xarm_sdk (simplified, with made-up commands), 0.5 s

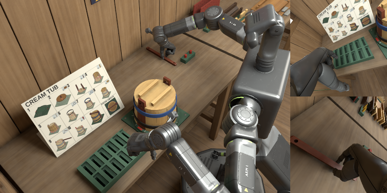R 565 -350 17, 6 17 -98, -30 -94 -18, 6, tips 15 30 124, 16 59 125, 6 44 73, -10 40 65, -21 39 58. L 319 418 232, 0 0 -100, -100 1 0, 59, tips 15 4 124, 15 -97 126, 6 -44 74, -10 -40 66, -21 -39 60. Base. Camera 29 879 1146, 33 -58 -74, -89 -45 -4
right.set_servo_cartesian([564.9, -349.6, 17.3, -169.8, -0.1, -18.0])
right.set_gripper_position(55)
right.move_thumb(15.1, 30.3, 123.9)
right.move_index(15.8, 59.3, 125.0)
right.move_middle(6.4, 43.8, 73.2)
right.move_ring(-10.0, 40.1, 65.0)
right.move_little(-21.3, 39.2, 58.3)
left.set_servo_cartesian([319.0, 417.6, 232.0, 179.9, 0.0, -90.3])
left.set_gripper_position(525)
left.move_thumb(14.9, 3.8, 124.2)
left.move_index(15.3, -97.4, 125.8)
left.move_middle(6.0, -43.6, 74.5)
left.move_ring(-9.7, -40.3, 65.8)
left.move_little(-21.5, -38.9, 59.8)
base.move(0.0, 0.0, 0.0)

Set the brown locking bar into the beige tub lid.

right.set_servo_cartesian([545.1, -335.2, 72.9, -169.9, 0.0, -9.9])
right.set_gripper_position(0)
right.move_thumb(16.9, 46.6, 119.3)
right.move_index(18.6, 45.0, 119.7)
right.move_middle(6.4, 43.9, 67.3)
right.move_ring(-9.9, 40.0, 58.9)
right.move_little(-20.9, 39.5, 53.6)
left.set_servo_cartesian([319.3, 417.5, 232.1, 180.0, 0.0, -90.3])
left.move_thumb(14.9, 3.6, 124.2)
left.move_index(15.1, -96.7, 125.7)
left.move_middle(6.0, -43.7, 74.2)
left.move_ring(-9.7, -40.4, 65.4)
left.move_little(-21.3, -39.0, 59.5)
base.move(0.0, -0.1, 0.0)
